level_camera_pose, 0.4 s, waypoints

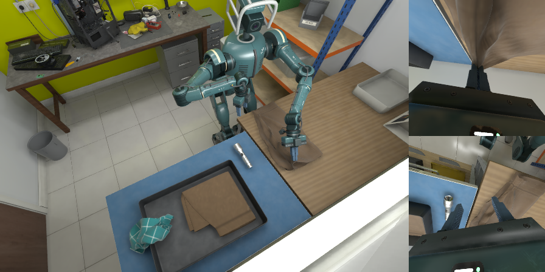R 179 841 717, 14 99 -9, 55 0 84, 66. L 434 927 447, 10 69 -72, 99 1 15, 2. Base. Camera 1021, -4 84 54, 100 4 0
R545710429514599491555500584066 L608732362510569428599501515002 B500500500

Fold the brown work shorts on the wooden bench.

L605740359508566425599501512000
